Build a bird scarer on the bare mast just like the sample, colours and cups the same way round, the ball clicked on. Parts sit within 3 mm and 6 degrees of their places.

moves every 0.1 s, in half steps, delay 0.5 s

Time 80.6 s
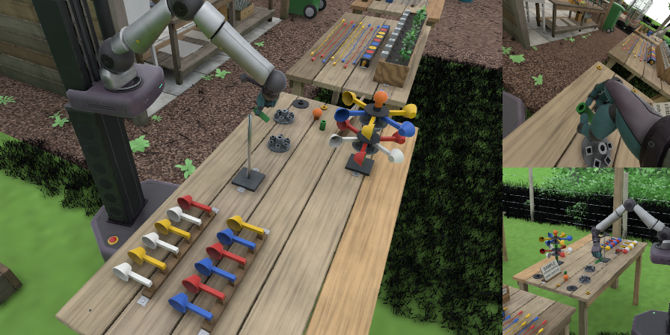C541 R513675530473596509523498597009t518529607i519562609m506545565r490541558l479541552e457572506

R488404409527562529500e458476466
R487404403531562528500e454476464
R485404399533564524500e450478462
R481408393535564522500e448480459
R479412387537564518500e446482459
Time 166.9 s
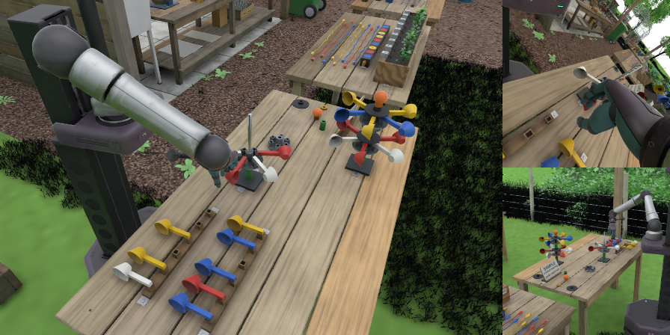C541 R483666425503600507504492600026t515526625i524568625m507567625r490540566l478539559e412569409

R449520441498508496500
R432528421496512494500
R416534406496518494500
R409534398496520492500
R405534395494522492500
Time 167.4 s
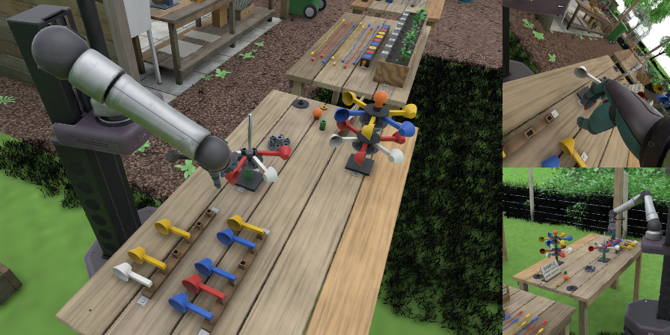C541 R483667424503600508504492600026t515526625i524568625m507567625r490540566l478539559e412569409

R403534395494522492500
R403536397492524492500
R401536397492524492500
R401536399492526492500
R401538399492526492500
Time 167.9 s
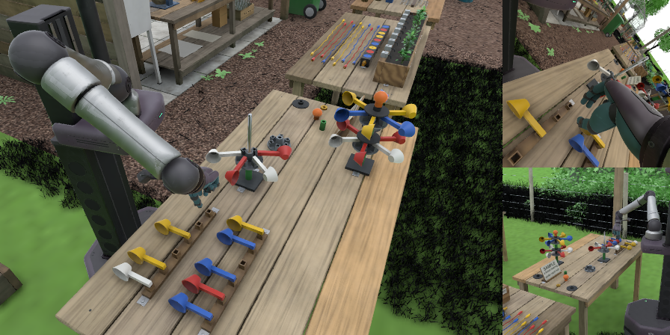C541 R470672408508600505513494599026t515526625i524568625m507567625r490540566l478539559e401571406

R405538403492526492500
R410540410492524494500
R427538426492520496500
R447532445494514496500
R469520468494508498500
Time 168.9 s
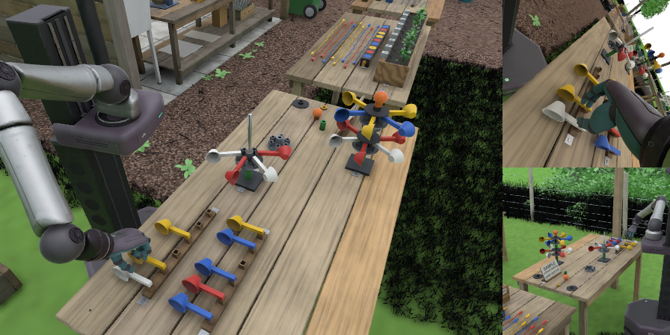C541 R434688368519598492544499590026t515526625i524568625m507567625r490540566l478539559e375584403

hold
hold
R502498502
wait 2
R504510500
R506520500500500502500
R508530498
R508534498t500506499i500495500m500496500
R506530498
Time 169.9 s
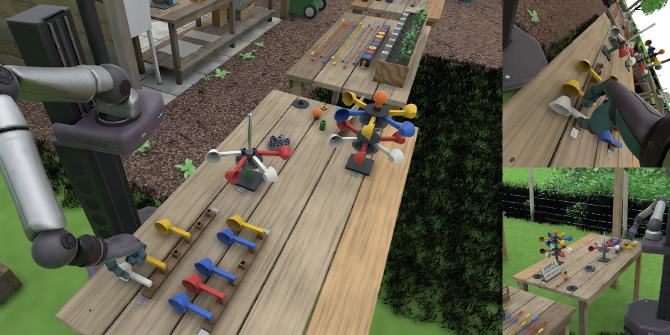C541 R432689366519598490545500589026t515526625i524568625m507567625r490540566l478539559e374585403

R504524498t500506500i500495500m500496500
Ri500495500m500496500
Rt500503500i500495500m500496500
Rt500505500i500495500m500496500
Rt500505500i500496500m500496500
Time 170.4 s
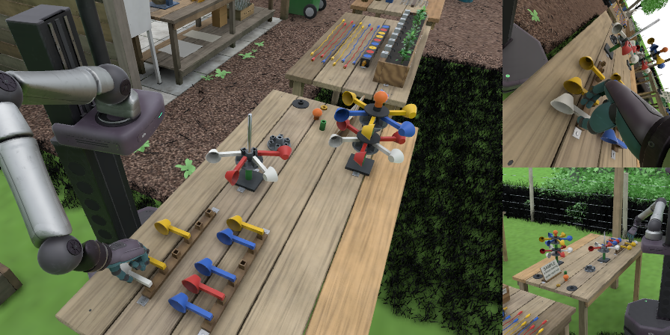C541 R433694366518598491545500589021t515529624i524565625m507565625r490540566l478539559e375588401

Rt500503499i500498499m500499500
R500498502t501510496i499495498m499497498r500500498l501501498
R500488504t502518493i498492496m499494496r500500497
R498474504t502519492i498491496m499492496l501501497
R498458504t502518493i498489496r500500497
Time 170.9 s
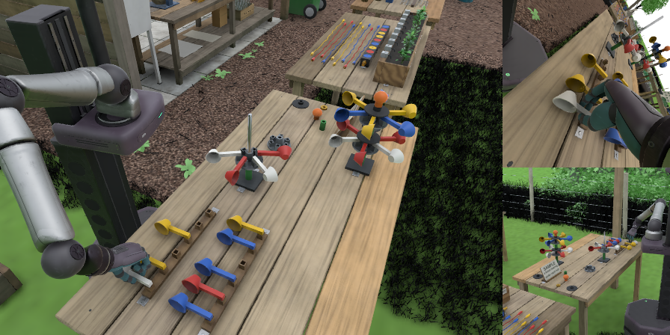C541 R434696365518598491545500589010t515534625i524559626m507559625r490540566l478539559e376590400

R500446502500502500500r500500497l500500498
R512442499500508500500r500500497l500500498
R530440493500514500500r500500497l500500498
R558436493500526500500
R586430492500534500500r500501497l500501498
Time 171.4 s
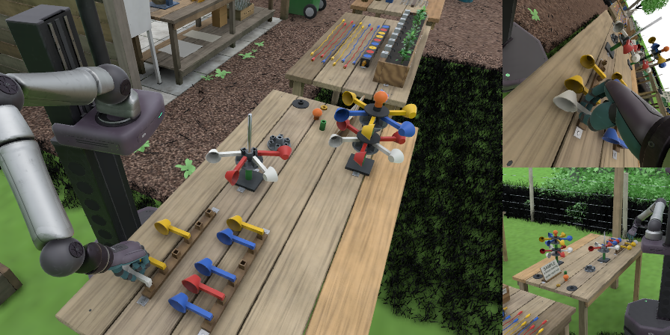C541 R433694366518598490545500589007t515536624i523558625m506558624r490540564l479540557e376589400

R608428497502544500500
R620428502502548500500
R628434512502550500500r500501498l500501498
R629438520500550500500
R631444530500550500500
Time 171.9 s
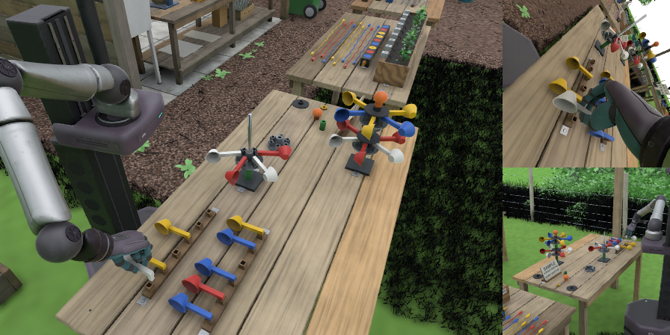C541 R439682364517598489554500584007t515536624i524558625m506558624r490540560l479540554e376582404

R630448538500548498500r499501499
R628452548502548498500
R625456556502546498500
R623460566502546498500
R621462574500546498500
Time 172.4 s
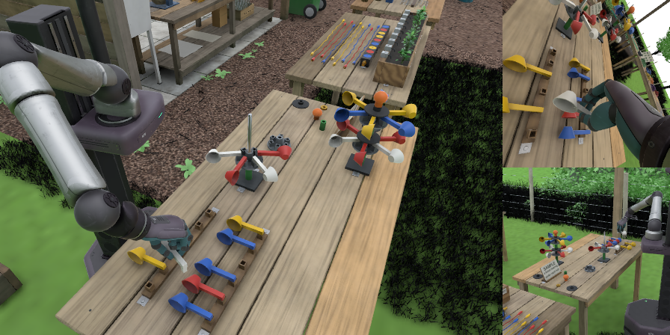C541 R464669365511598485579500562007t514536624i524558625m506558624r490542556l478542551e386572407

R616466582500544498500
R612470589500542498500
R605474597500540498500
R599476605500540500500
R593480611500538500500
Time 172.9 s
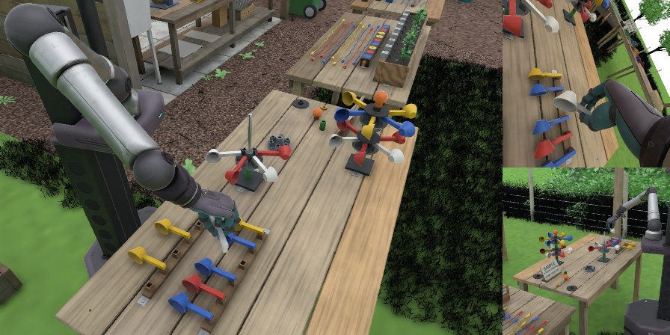C541 R488660374507598484594499535007t514536624i524558625m506558624r490543556l478542551e401562414

R585482616500538498500
R574486622500534498500e584472628
R566488625500532498500e574480632
R556492629500530498500e564488633
R548494630500528498500e553494639
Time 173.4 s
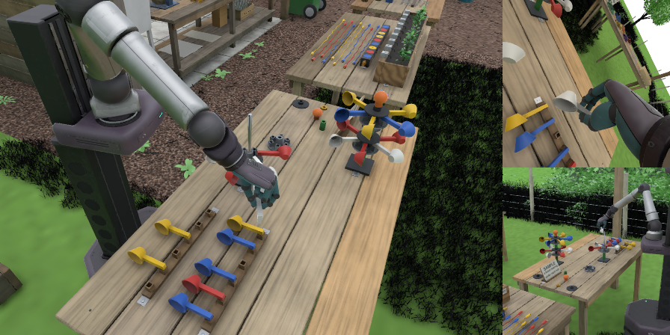C541 R513655394501599483600499503007t514536624i524558625m506558624r490543556l478542551e420551430

R538498636500526498500e543498640
R527500641500526498500e531502644
R513506645500524498500e519506647
R501508644500522498500e505512646
R485512643500518498500e491514644
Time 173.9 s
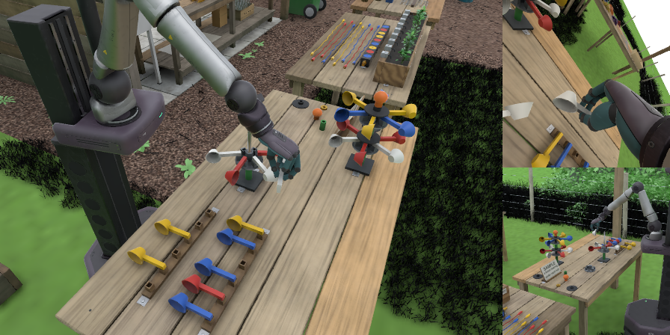C541 R527653419497599483598499479007t514536624i524558625m506558624r490543556l478542551e437546456

R471516641500516498500e477518635
R455522636500514500500e466518627
R444528629500512500500e456520618
R434536617e453520608
R427544601500506500500
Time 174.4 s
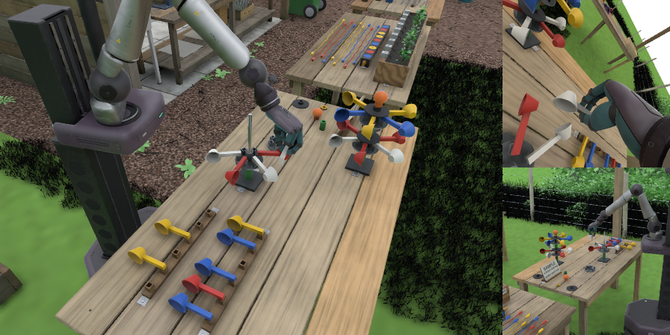C541 R531654448496599484593498463007t514536624i524558625m506558624r490543556l478542551e443546485

R436548573
R452548548
R471534525
R486520509502500500500
hold
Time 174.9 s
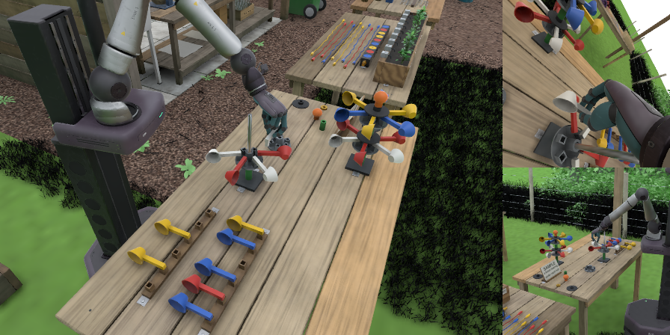C541 R522660474495599484589498455007t514536624i524558625m506558624r490543556l478542551e437550511

hold
hold
hold
hold
hold
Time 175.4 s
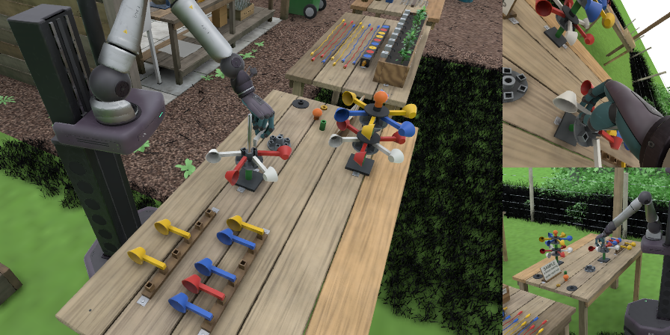C541 R514667483494599485589498454007t514536624i524558625m506558624r490543556l478542551e432554523

R496498496
R494498496
hold
Rt502517494i498488495
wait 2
R494504498500500494500
R492508496502500490500
R492516498502500490500
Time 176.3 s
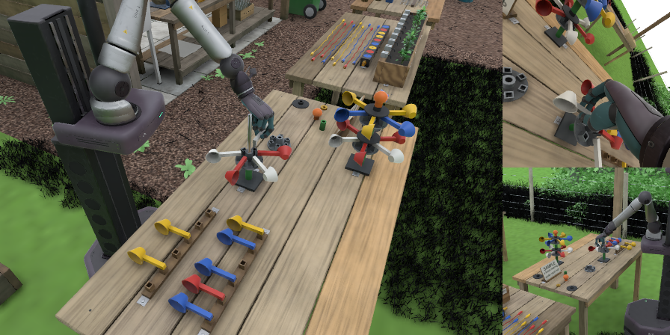C541 R514668482494599485589498454007t514536624i524558625m506558624r490543556l478542551e432554522

R494522498
R496528498
R498530498
R498526498
R498518498
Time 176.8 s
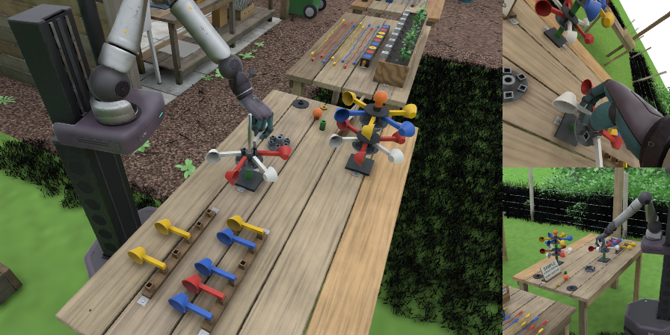C541 R513668482497599485589496454007t514536624i524557625m506558624r490543556l478542551e432555524

R496510498t504518493i497489496m500494498
hold
R496502498
hold
hold
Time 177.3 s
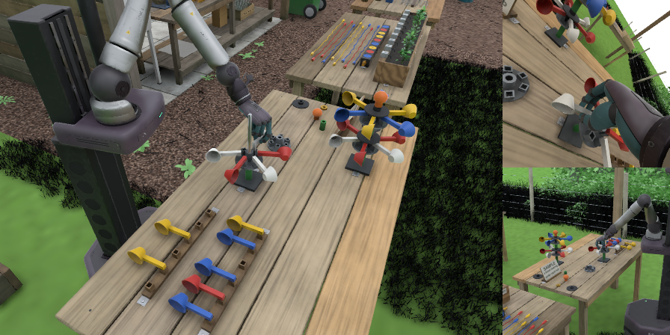C541 R513673482499599486589494454007t514536624i524557625m506558624r490543556l478542551e435559528

R498496498504500498500
R498492498508502496500
R500490498512502497500
R500490498516504497500
R502490500516504497500
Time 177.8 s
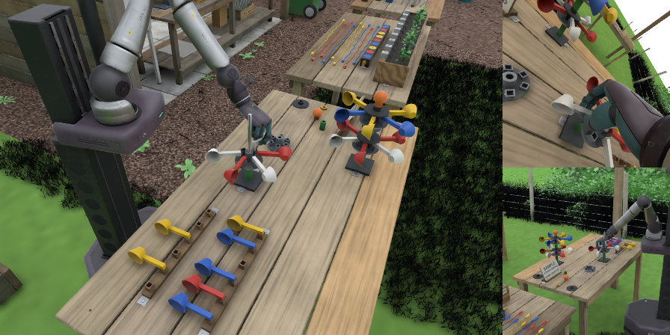C541 R513675482499599486589494454007t515536624i523557625m506558624r490543556l478542551e435560529

R502490500516504495500
hold
hold
hold
hold
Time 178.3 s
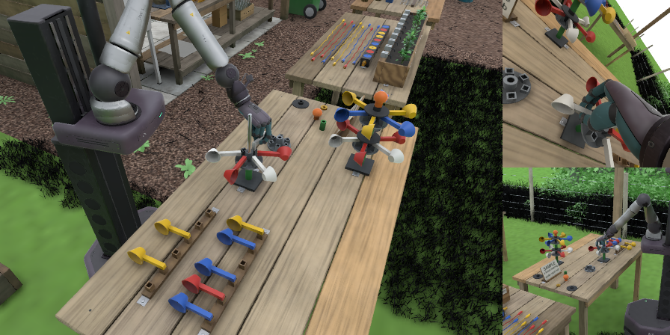C541 R513674482500600491588495453007t514536624i523557625m506558624r490543556l478542551e436557525

Rt502517494
R496498496504500498500
R496496494508502496500
R496496494510502494500
R498496494510502494500
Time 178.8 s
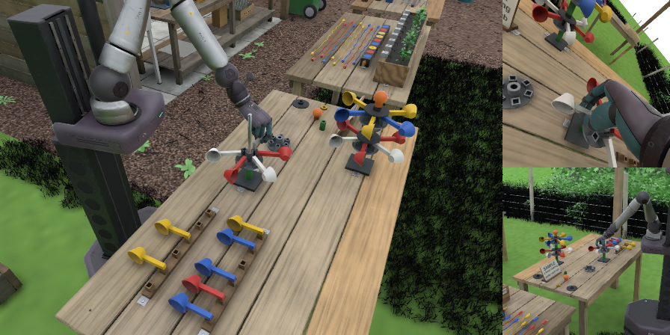C541 R514673483503600498587497451007t515536624i523557625m506558624r490543556l478542551e436554520

R498498496
R498502496
R498506498
R496508498
R498510498
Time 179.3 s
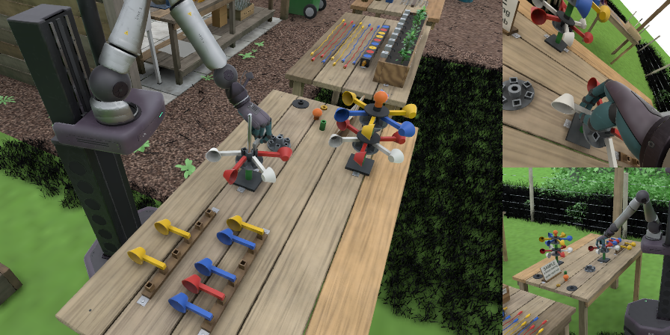C541 R514672482504600502587497450007t514536624i523557625m506558624r490543556l478542551e437553518

R498512498
R498512498
R498512498
hold
hold
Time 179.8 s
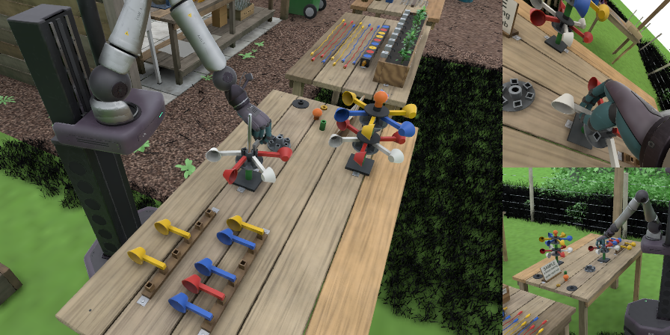C541 R514673482506600504587497450007t514536624i523557625m506558624r490543556l478542551e438553516

R498498498
hold
hold
hold
hold
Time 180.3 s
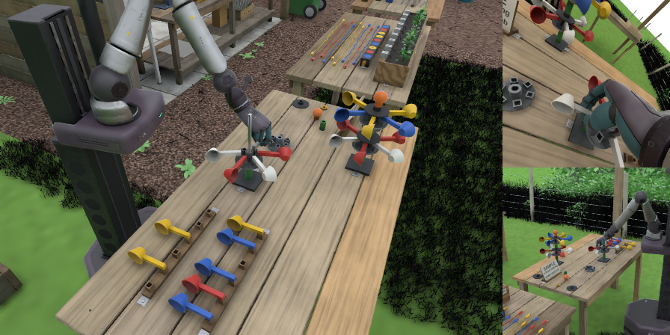C541 R514675482506600504587497450007t514536624i523557625m506558624r490543556l478542551e439554517

hold
R498498500492500506500
R498498502481500511500
R500498504471500515500
R500498504469500517500
R500498504473500513500
R500498500484500509500
R498500498498500500500
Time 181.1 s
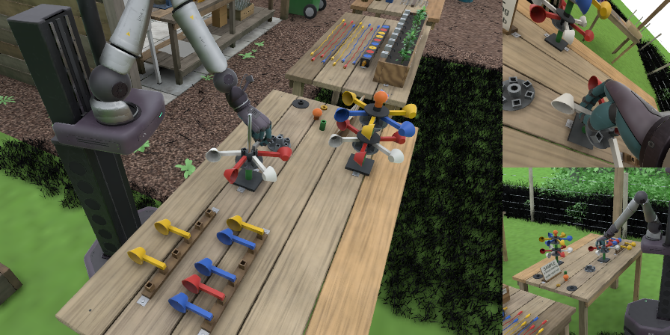C541 R514675482504600502587498450007t514536624i523557625m506558624r490543556l478542551e439554518

R496498494512500493500
R494500492521500489500
R494500492523500487500
R494502494516500491500
R494502494510500494500
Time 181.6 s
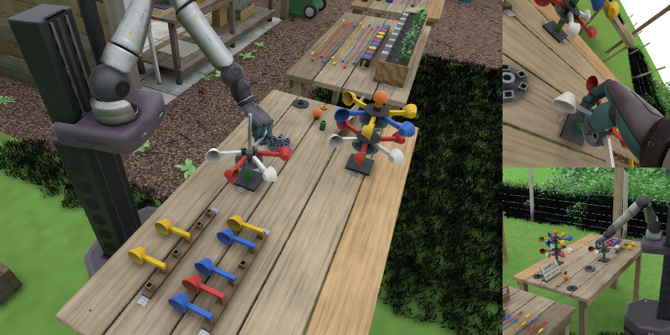C541 R514675483495599485587497450007t514536624i523557625m506558625r490543556l478542551e436560528

hold
hold
hold
R496500496504500498500
R498498498508500496500
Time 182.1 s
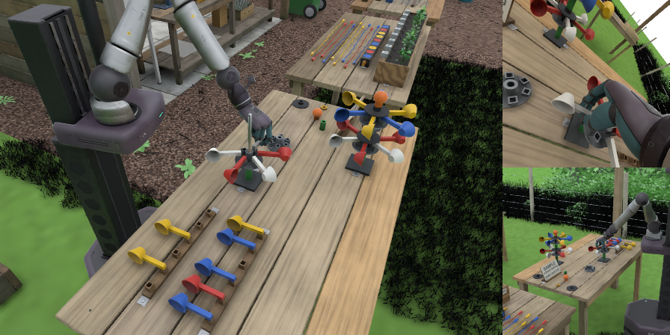C541 R514675482502600497587497450007t515536624i523557625m506558624r490543556l478542551e438557522

R498496496510500494500
R496498498508500494500
hold
R498500500
R500502500502500498500
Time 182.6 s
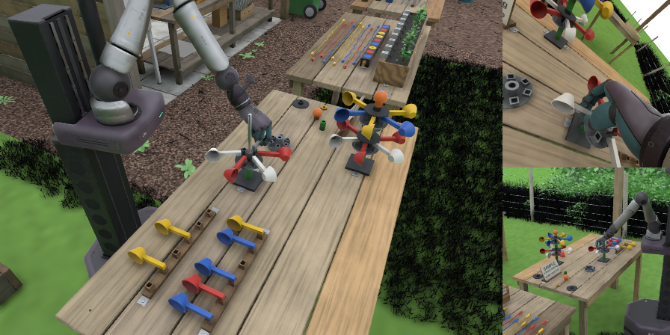C541 R514675482503600499587497450007t515536624i523557625m506558624r490543556l478542551e438556521

hold
R498502498
hold
hold
hold
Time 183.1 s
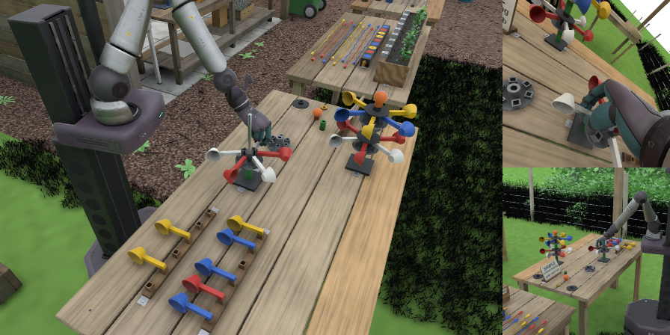C541 R514675482505600503586497450007t514536624i523557625m506558624r490543556l478542551e439554518

hold
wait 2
R498500498
hold
hold
R498502498t501509497i499494498m500497499
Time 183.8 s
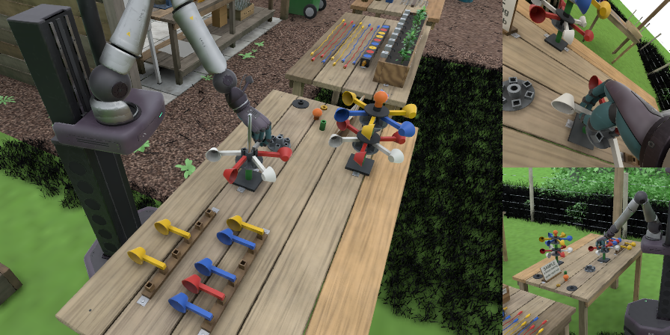C541 R514676482506600504586497450007t514536624i523557625m506558624r490543556l478542551e439555518

R498504498t499500500i500499500m500499500
Rt500498500i500502500m500502500
R498500500t500496500i500504500m500505500
R498482500t501493500i500509500m500509500r500499502l500499501
R500456504t501493500i500509500r501497503l501497503
R506422506i501506500m500504501r500498506l500499504
R512400509i501502500r500499504l500499503
R522396503500502500500r500500503l500501504
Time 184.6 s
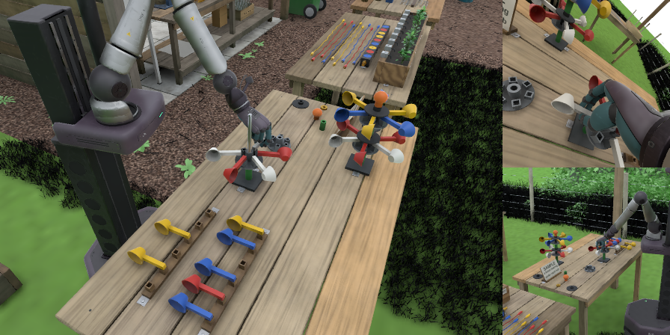C541 R514676482506600504586497450010t514534624i523558625m506559624r490543556l478542551e440555518

R530408493500504500500r500500502l501499504
R537432476500508500500r500500502l501499504
R538454458500512500500r500500502
R533476430500518500500r500500502
R529494403500524500500r500500502
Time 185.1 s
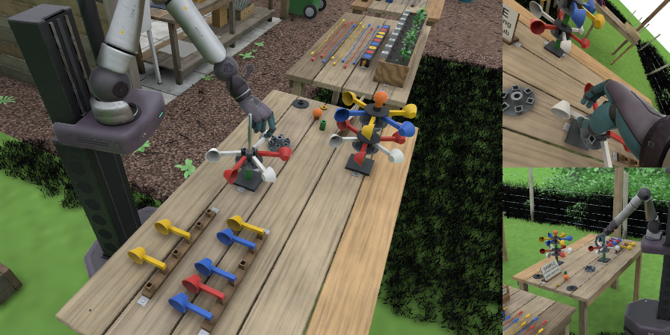C541 R515666483506600504586497450026t515526624i523568625m506567625r490540561l478540555e433549514

R518510381502530500500
R504520368502534500500
R493526361502536500500
R483526359500536500500
R477526359500536500500
